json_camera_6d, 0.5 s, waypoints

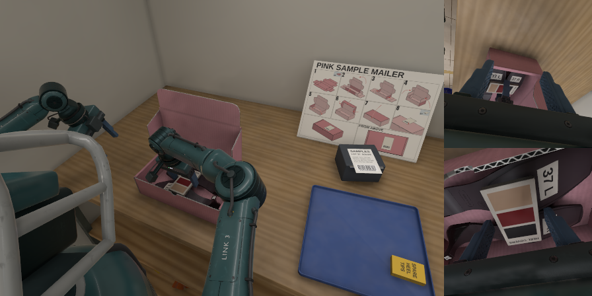R -124 105 894, 18 60 78, -88 -25 40, 74. L -358 -12 844, 36 57 74, 23 -82 53, 70. Base. Camera 695, -6 -76 -64
{"right": {"position": [-0.124, 0.105, 0.894], "rotation": [-0.434, 0.758, -0.486, -0.883, -0.252, 0.396], "gripper": 0.074}, "left": {"position": [-0.358, -0.012, 0.844], "rotation": [-0.905, 0.022, 0.425, 0.228, -0.818, 0.528], "gripper": 0.070}, "base": [0.000, 0.000, 0.000]}

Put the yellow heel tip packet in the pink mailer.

{"right": {"position": [-0.127, 0.081, 0.861], "rotation": [-0.433, 0.763, -0.481, -0.883, -0.250, 0.399], "gripper": 0.074}, "left": {"position": [-0.358, -0.012, 0.843], "rotation": [-0.905, 0.022, 0.425, 0.228, -0.818, 0.528], "gripper": 0.070}, "base": [0.000, 0.000, 0.000]}
